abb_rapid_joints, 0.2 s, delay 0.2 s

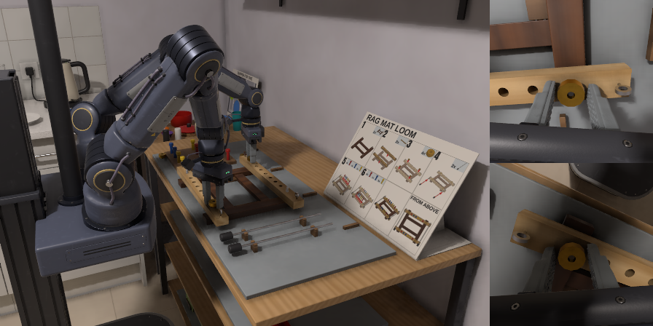R joints 11 33 31 129 -56 45 -144, 335 -134 74, 0 0 -100, -48 88 0, 36. L joints -34 64 -49 74 28 58 160, 576 137 73, 0 0 -100, 17 99 0, 36. Torso joints 514. Base. Camera -19 -1185 645, 37 85 -38, 92 -40 -1
T_ROB_R: MoveAbsJ [11.3,33.0,31.4,128.6,-55.9,44.7,-143.5], vmax, fine, tool0;
T_ROB_R: g_MoveTo 35.8;
T_ROB_L: MoveAbsJ [-34.0,64.1,-49.5,74.3,27.9,58.1,160.2], vmax, fine, tool0;
T_ROB_L: g_MoveTo 36.0;
Set_torso [514.2];
Set_base [0.0,0.0,0.0];

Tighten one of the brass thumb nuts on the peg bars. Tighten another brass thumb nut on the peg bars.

T_ROB_R: MoveAbsJ [12.5,33.4,32.9,128.5,-56.5,45.5,-151.5], vmax, fine, tool0;
T_ROB_R: g_MoveTo 17.8;
T_ROB_L: MoveAbsJ [-35.2,65.5,-52.5,74.2,31.3,59.2,167.1], vmax, fine, tool0;
T_ROB_L: g_MoveTo 18.0;
